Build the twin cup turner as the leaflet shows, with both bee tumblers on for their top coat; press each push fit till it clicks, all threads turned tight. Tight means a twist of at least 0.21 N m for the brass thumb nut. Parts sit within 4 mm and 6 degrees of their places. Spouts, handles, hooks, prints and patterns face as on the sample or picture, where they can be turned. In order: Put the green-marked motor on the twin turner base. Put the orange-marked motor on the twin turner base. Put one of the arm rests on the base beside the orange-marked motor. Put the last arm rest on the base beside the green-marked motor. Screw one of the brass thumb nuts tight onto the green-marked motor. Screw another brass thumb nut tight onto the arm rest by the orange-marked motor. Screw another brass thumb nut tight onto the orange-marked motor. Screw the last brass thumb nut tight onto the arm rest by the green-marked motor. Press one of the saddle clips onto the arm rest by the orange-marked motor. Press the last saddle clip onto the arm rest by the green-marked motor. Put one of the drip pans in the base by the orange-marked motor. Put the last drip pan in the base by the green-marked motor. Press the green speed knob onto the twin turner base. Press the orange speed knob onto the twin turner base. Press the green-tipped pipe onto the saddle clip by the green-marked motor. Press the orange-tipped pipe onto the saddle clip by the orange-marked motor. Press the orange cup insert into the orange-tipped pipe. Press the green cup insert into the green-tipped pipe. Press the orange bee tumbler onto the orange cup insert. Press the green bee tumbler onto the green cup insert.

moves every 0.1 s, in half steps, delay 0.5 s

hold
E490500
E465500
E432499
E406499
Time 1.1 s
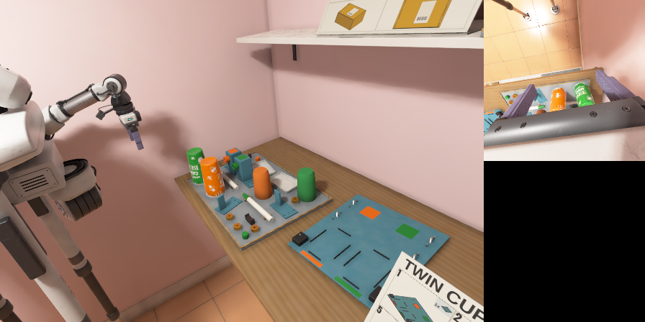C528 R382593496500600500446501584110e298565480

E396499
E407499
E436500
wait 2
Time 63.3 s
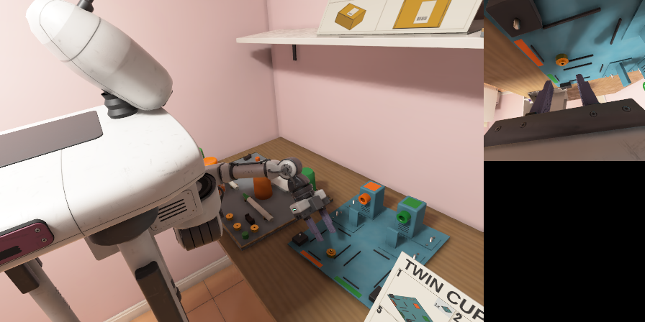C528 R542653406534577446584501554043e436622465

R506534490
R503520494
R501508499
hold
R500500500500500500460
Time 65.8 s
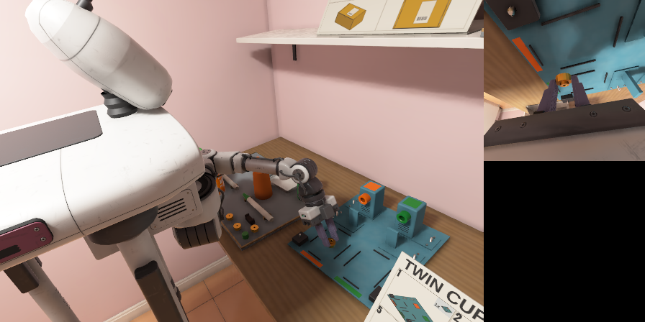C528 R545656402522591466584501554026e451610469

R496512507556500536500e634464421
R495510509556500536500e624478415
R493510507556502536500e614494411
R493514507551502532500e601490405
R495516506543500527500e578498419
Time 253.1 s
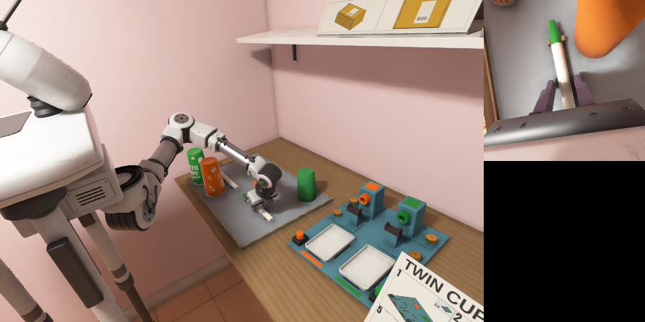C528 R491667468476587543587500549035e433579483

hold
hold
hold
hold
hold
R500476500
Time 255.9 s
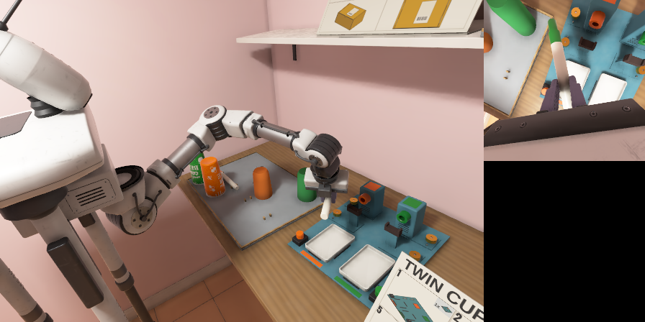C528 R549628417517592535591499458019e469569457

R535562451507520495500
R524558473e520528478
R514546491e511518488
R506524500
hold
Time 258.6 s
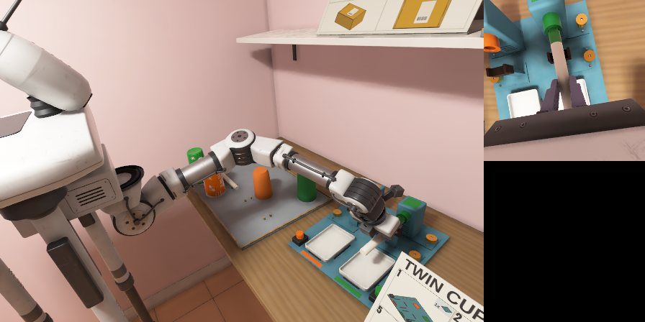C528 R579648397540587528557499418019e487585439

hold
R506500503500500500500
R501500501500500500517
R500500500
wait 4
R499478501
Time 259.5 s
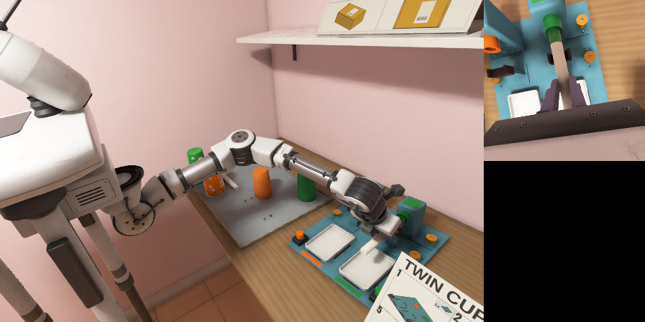C528 R580648397540587528558500418019e488585439

R496452504e490470505
R487430515497498500500e481458515
R475422528494494500500e471458530
R457430548490490502500e458462551
R444444566486486501500e444468568
R434460580482480502500e431478580
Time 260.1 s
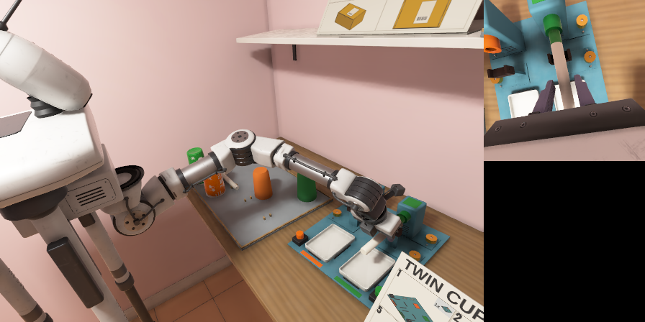C528 R580647397540587528558500418036e487585439

R426476589479474503500e421490585
R422488594476472503500e416498586
R422496594476472503500e412506580
R423502595476472506500e412512572
R425506596478472507497e412516563
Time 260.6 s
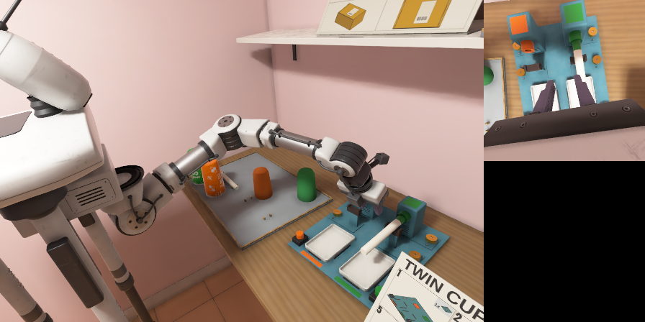C528 R571629407538589524563494423036e478574450

R425506599478470507500e410518556
R426506598479470505500e411522549
R426508598479470508500e412522542
R426510598481472510500e417520533
R426510598481472510500e419520527
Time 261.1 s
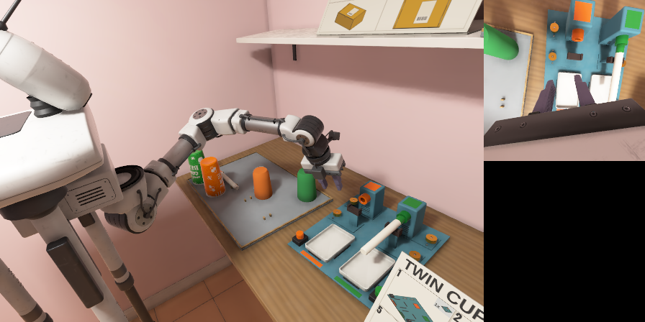C528 R551625431531594514580482443036e455574471

R428510596481470510500e422520521
R428510596481470510500e430518515
R428512596482470511497e436520512
R425512596484470512497e440514508
R423516595484470512500e449514506
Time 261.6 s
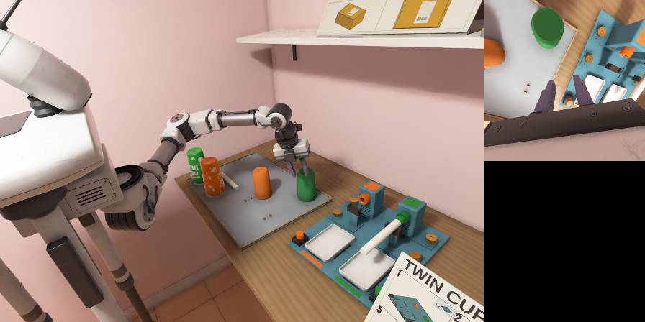C528 R531627458523597502593479470033e431579484

R423518592484470512500e453516504
R422520591485472514500e460514502
R420522590487472515500e465512501
R418526585485470516500e469510499
R414530581485470516500e472510499
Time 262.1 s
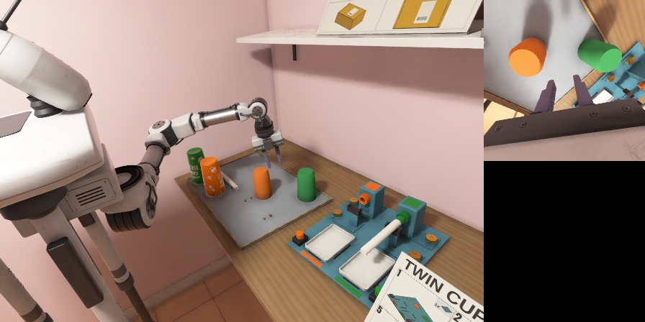C528 R511630484515598491599485500033e412584488

R409534575488472516500e473514500
R408540568490476515500e469522499
R409548560491480513500e467524498
R416552549495486509500e467520498
R431550535497492506500
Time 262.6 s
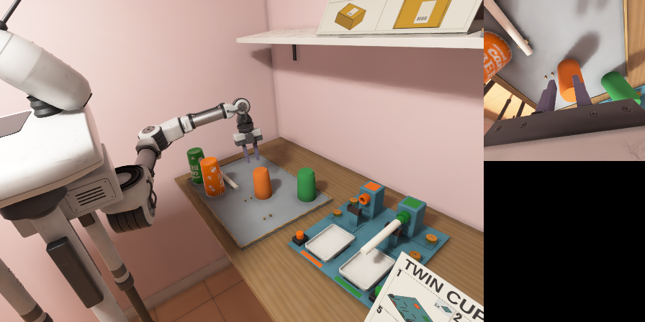C528 R490635508507598479596499529030e401588489

R452546521
R472538510
R489522503
hold
R500500500
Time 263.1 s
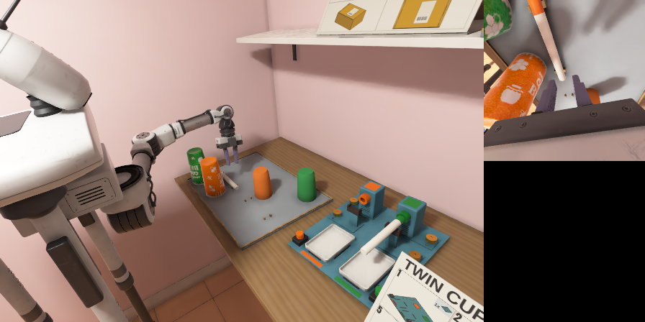C528 R466647525501595470587514547030e393593488

hold
R500502500
R500518497
R497536495
R497546495e494520500
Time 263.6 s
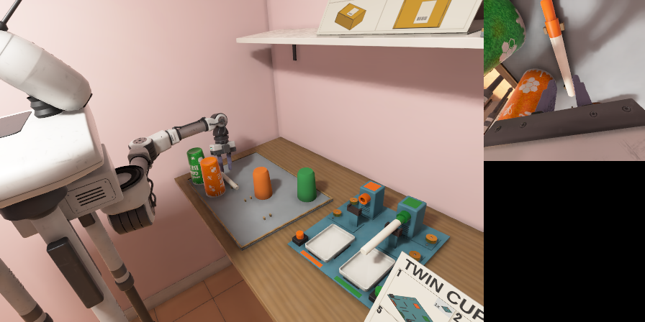C528 R459655528500595470586515548030e389598488

R500546494e497518500
R501536496e501514501
R500526497
R499510499
R499504499
hold
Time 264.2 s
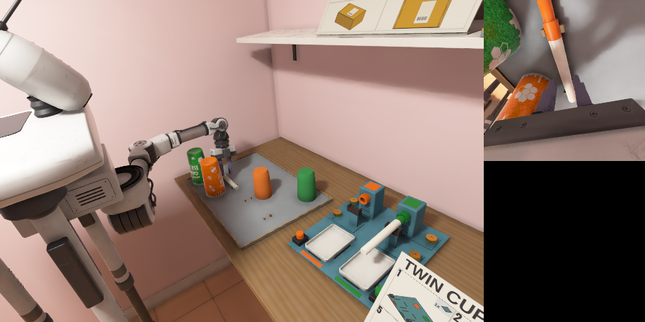C528 R458661528500595470586516548030e388601488

R500500500499500501470
hold
hold
hold
hold
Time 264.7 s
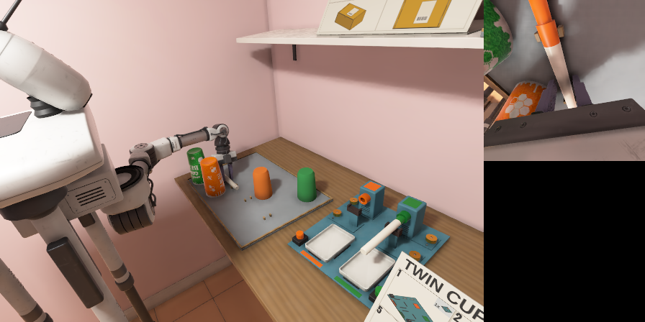C528 R458667527500595470586515548030e388603488

hold
hold
hold
R503476500
R504446498
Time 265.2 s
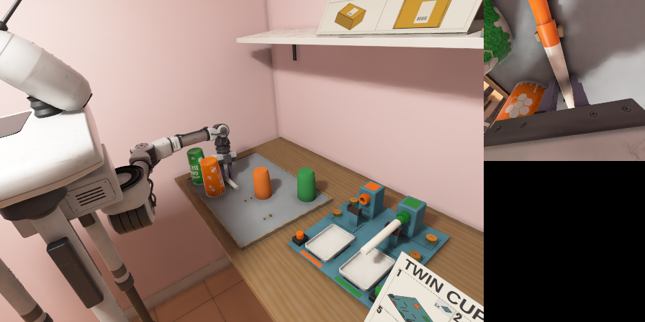C528 R458667527499595469586516548020e388603488

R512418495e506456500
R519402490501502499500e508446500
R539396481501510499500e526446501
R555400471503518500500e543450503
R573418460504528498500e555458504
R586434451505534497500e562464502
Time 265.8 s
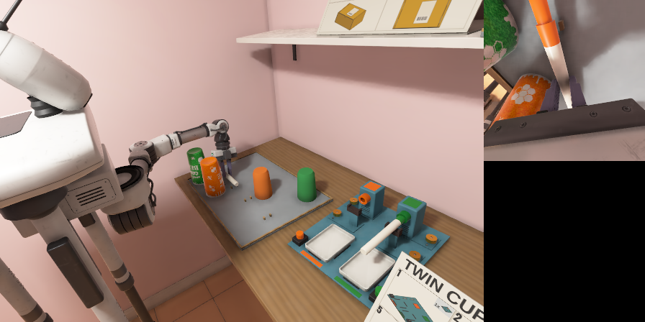C528 R459660527499595469586516548019e388601488

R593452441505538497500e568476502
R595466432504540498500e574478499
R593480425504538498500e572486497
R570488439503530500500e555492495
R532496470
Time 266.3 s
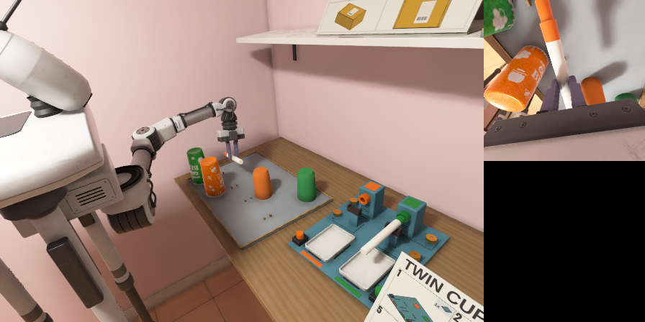C528 R473635519496596473593513534019e396588488

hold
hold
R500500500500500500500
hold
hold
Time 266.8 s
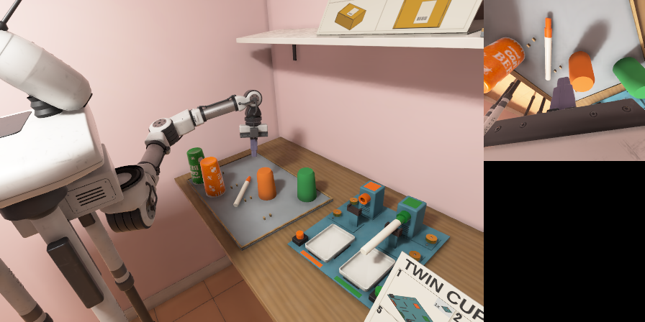C528 R495627502489597479599512504000e414583488

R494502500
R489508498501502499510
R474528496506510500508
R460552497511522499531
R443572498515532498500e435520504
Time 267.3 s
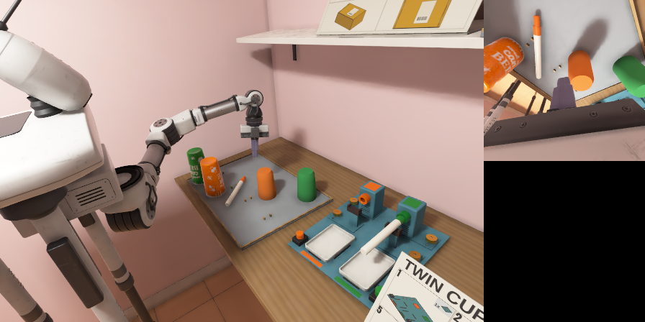C528 R495628502489597479599512504000e415582488

R429578496518538498500e422518500
R425572494518540500500e420518496
R427562494517536502500e429516493
R442552496513526504500e443512492
R460542497507514501500e463510494
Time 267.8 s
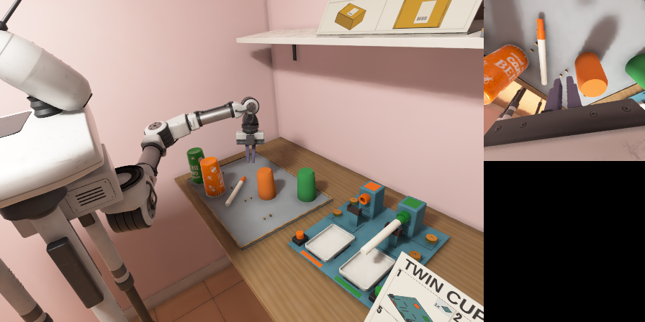C528 R488636502488598486599511493010e409585488

R480528498501506501500
R493512499501502501500
hold
R500498500500500500500
hold
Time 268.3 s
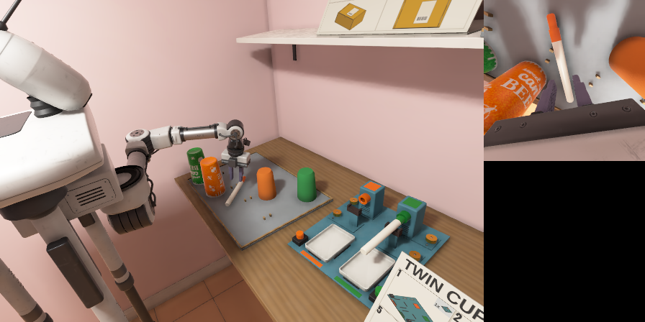C528 R470653501486599505593515466031e390589487

hold
hold
R500520500
R499540501
R499548501
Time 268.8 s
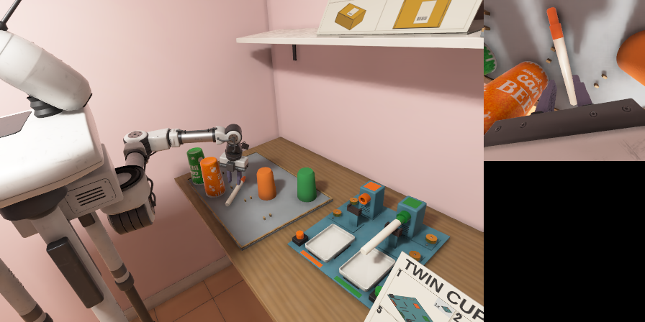C528 R469655501485599506592516464031e387590487

R497546500
R497536500
R497526500
R500514500
hold
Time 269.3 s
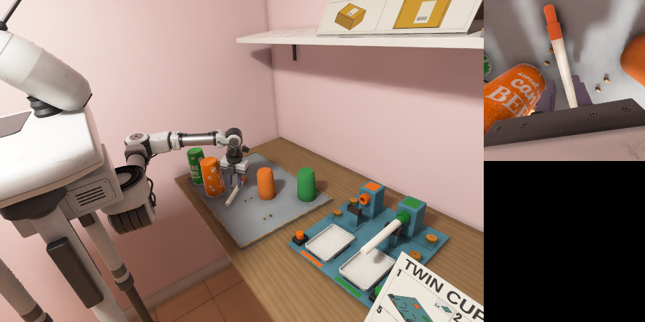C528 R468661501485599506592516464031e387593487

hold
R500500500500500500469
hold
hold
hold
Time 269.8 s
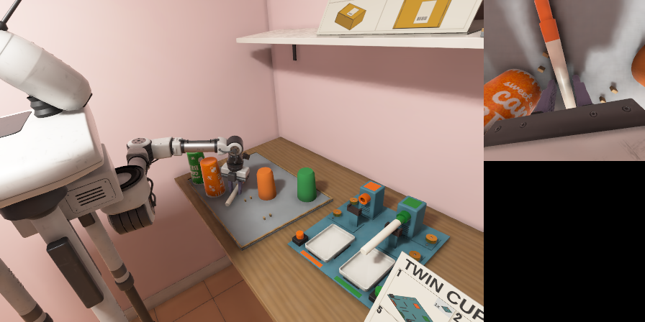C528 R468668501485599506592516465031e387598487

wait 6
R499500501
hold
hold
R500476500e499482499
R503450497e497468497
R509422490e503458497
R519408482e515454498
R535402470e530452500
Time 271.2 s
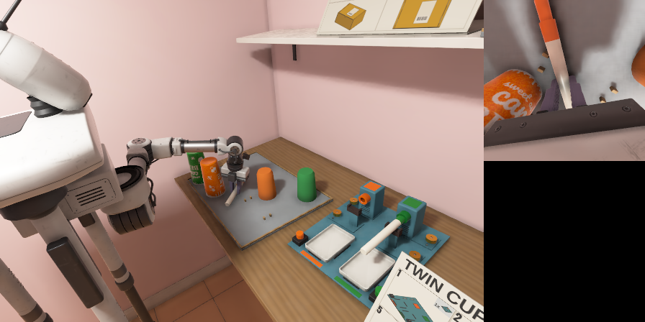C528 R468668501485599506592516464019e387598487

R548404455e545452500
R562414443e561454501
R573430434500502500500e572460500
R580444429499510499500e579468498
R584454424499518499500e588476495
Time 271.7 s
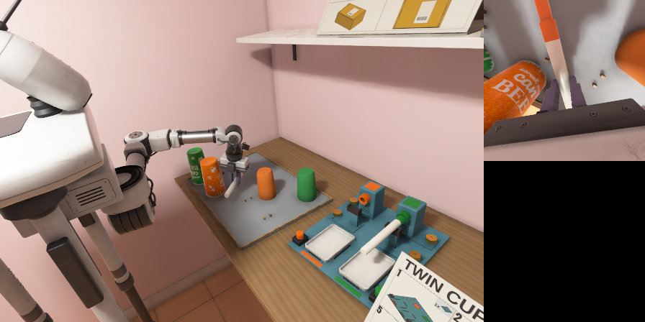C528 R470653499486599506592516465019e388589487

R586464421499524499500e593484492
R589472421500528500500e597486487
R589480421500528500500e600490482
R590486420500528500500e599494476
R590494420499528499500e599498470
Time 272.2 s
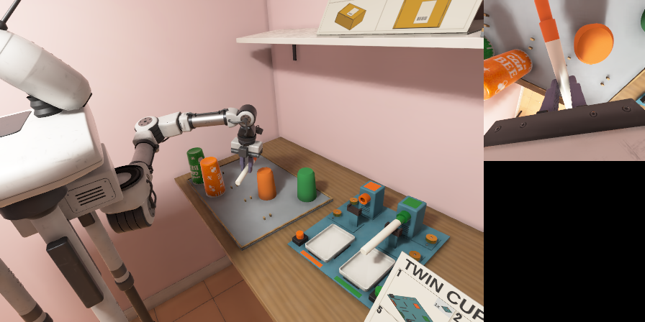C528 R487632483486599506591515461019e405578487

R590498420501530499500e599500465
R590504420501530499500e600504457
R589512418500528500500e599512452
R586524419500524500500e592516448
R583532419501518499500e589518443
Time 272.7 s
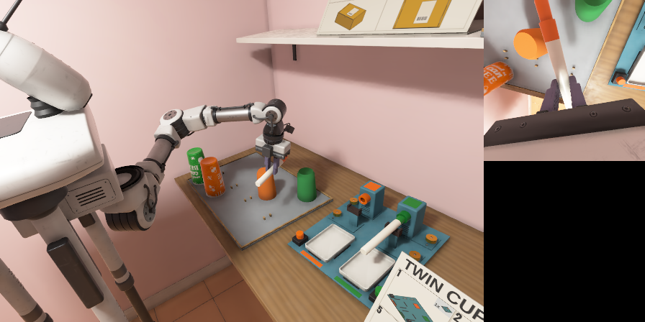C528 R511625462487599509579515440019e431575482

R579546420501510499500e582526442
R572558425e576536442
R557564439e561536450
R543564452499500499500e542532462
R528554469
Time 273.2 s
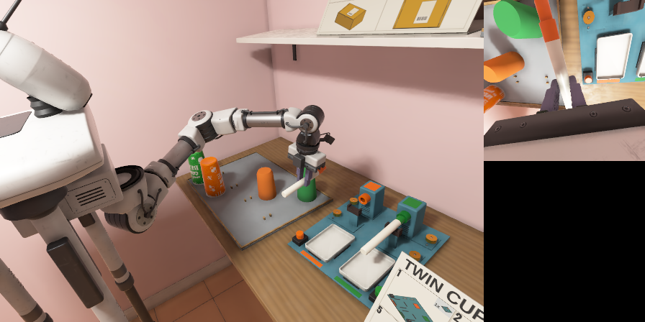C528 R535627440490599512561516422019e458577470

R517542483
R508522494
R503508500
hold
hold
